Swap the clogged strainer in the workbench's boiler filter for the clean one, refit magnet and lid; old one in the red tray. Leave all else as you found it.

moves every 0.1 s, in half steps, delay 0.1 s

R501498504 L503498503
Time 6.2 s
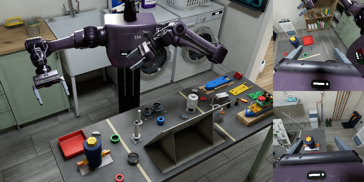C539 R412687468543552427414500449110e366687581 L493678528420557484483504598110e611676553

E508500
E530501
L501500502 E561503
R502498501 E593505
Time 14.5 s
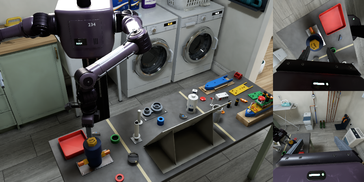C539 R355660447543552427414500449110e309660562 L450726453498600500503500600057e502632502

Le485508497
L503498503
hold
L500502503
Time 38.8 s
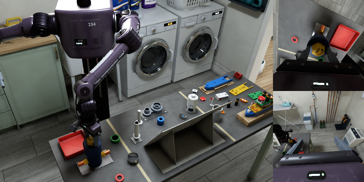C539 R355660448543552427414500449110e309659562 L450737451500600500429500570058e494630501

L503498503500498500460
L503498503500498500460
L503498503498500501460
L503498503498500501460
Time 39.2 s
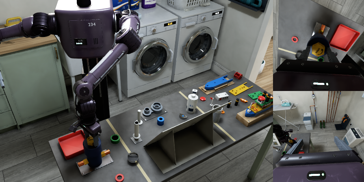C539 R355660448543552427414500449110e309659562 L450737451500600500428500570046e495630501

L501498504500500500460
hold
L503498503500494500500
L501496502500456500500
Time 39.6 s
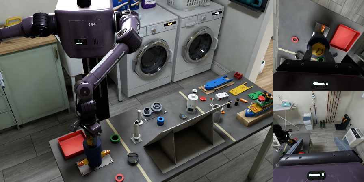C539 R355660448543552427414500449110e309659562 L450737451500600500428500569040e495630501

L501496502500416500500
L501496502501400502500
L501494502501396502500
L501494502501396502500
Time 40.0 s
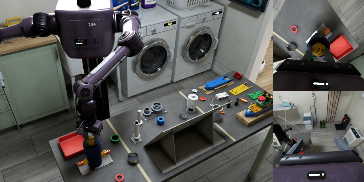C539 R355660448543552427414500449110e309659562 L450737451500600500401500515040e497636501

L501494502501396502500
L503494500501396502500
L504492502501396502500e499512498
L504492502500396500500e494504500
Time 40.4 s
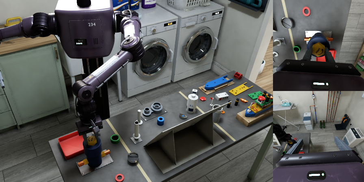C539 R355660448543552427414500449110e309659562 L450737451500600500420500440040e499641501

L504492502500396500500e493500498
L504492502500396500500e493496498
L504490502500396500500e492498499
L504490502500396500500e493500498
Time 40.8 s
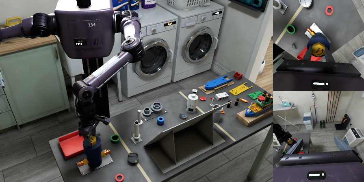C539 R355660448543552427414500449110e308660561 L450737451500600500486500401040e499642501

L504490502500396500500e492498499
L504490502500396500500e490498498
L504488502500396500500e490492498
L504488502500396500500e492496499
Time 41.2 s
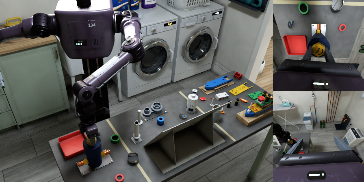C539 R355660447543552427414500449110e309659562 L450737451500600500561500420040e499641501

L504488505500404500500e494498500
L504488505500440500500e493494498
Le492498496
hold
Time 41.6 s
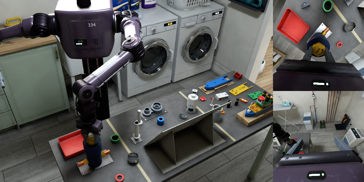C539 R355660448543552427414500449110e309659562 L451735451500600500594500465040e500640501

L501500502
hold
L500494503
L501474504
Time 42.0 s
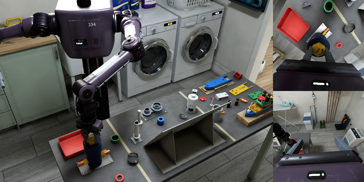C539 R355660447543552427414500449110e309659562 L450735451500600500594500465040e499640501

L501452504500502500500e500468500
L504438505500516500500e497450503
L505436509500534500500e500446506
L510446531500552500500e521452509
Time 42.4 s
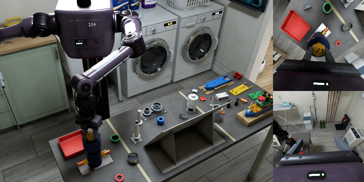C539 R355660448543552427414500449110e309659562 L450725451500600500590500457040e501631502

L516462557500564500500e539460512
L524482579500570500500e553466516
L530496595500572500500e558474519
L531502602500570500500e558480522
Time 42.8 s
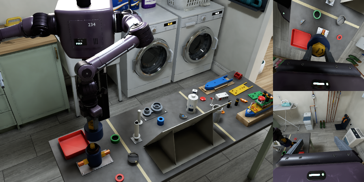C539 R355660448543552427414500449110e309659562 L453719461500600500564500423040e510624504

L529504603500572500500e551482523
L526504603502572499500e542482522
L527504600502572499500e535486520
L527510597502572499500e538498518
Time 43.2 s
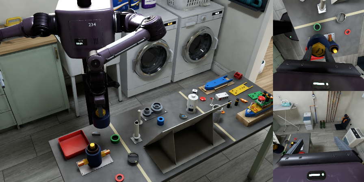C539 R355660448543552427414500449110e309659562 L459719483500600499515499401040e522619510

L526516590501572502500
L524530579501574502500
L519544563500574500500
L513562544500574500500
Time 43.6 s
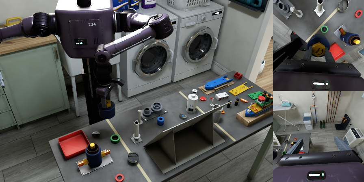C539 R355660448543552427414500449110e309659562 L465724503500600500459500409040e530620513

L508576528500574500500e479530481
L504588515500572500500e472540476
L502590506500568500500e486568480
L503582503498560501500e498578488
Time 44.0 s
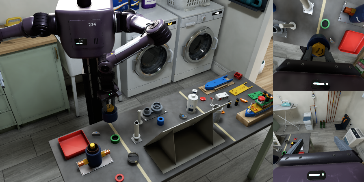C539 R355660448543552427414500449110e309659562 L466743509500600501414501450040e526631509

L504568502498548501500e500566494
Re500496497 L504550502498534501500e500552497
L503536503500522500500e497536500
L500528503e500530500
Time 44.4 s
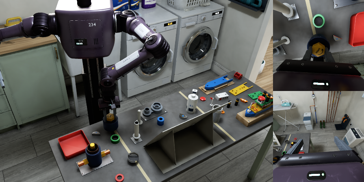C539 R355660448543552427414500449110e309659562 L467757509500600500402500480040e526643508

L500524503500504500500e501528502
L501514502
hold
hold
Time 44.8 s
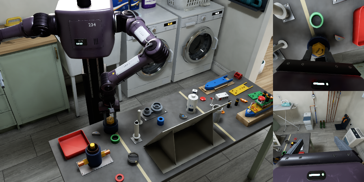C539 R355660448543552427414500449110e309660561 L466761510500600501401500483040e526647508

hold
L501500502498500501518
hold
hold
hold
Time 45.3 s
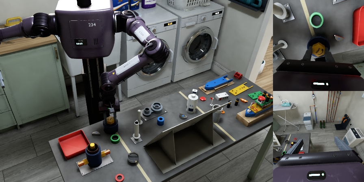C539 R355660448543552427414500449110e309659561 L467761510500600500401500483047e526647508

hold
hold
L501486502
L501462502
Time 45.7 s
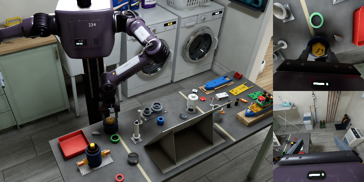C539 R355660448543552427414500449110e309659561 L466761509500600500401500483058e526646508

L501434502494504500500
L502410499490512501500
L499404483486520502500
L491412458483524501500
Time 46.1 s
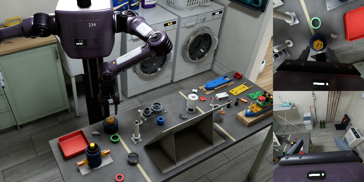C539 R355660448543552427414500449110e309660561 L466743508499600493400498492058e530635511

L482436432482524500500e490450501
L475468408484522500500e474472491
L472490395486520502500e474490488
L471498394484518503500
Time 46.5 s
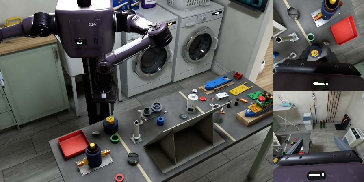C539 R355660448543552427414500449110e309659562 L461734489496598481400498509058e527628510

L472498395483518501500
L472498395483518501500
L472498395484520503500
L473500397486520502500e460506484
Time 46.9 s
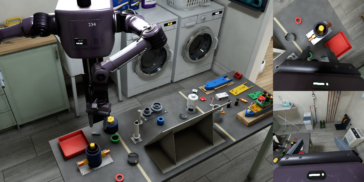C539 R355660448543552427414500449110e309659562 L455734468492596472402499522058e522629507

L476516413487516500500
L482542442490510501500
L492554472494506502500
L501548492
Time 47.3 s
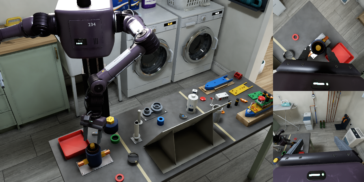C539 R355660447543552427414500449110e309659562 L450742450488593466405500532058e514635504

L504530502
L502512506
hold
hold
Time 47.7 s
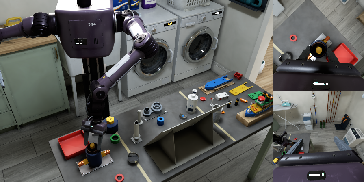C539 R355660448543552427414500449110e309659562 L450746450488593465405500533058e513637503

L501500502
L501500502500500500460
L503498503500500500460
L503498503500500500460
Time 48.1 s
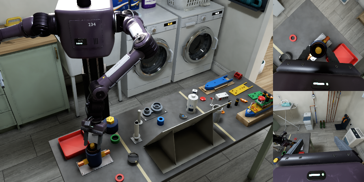C539 R355660448543552427414500449110e309659562 L450746450488593465405500533058e513638503

hold
L503498503500500500460
L503498503500500500469
hold
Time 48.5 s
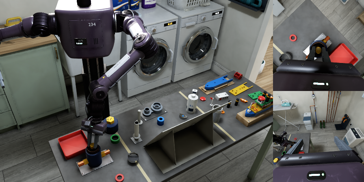C539 R355660448543552427414500449110e309659562 L450746450488593465405500533021e513637503

hold
L501494502
L501474502
L501448502
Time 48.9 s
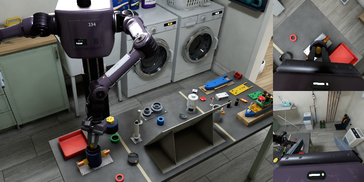C539 R355660448543552427414500449110e309659562 L450745450488593466405500533021e513637503

L501426502
L501412504
L503406503e510446512
L502410506e509450514
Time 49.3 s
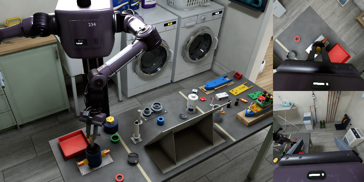C539 R355660448543552427414500449110e309659562 L450726450488593465405500533021e517626506

L505422527e518454519
L508438553500502500500e526462522
L510466580498504501500e534478521
L513500599500506500500e534490519
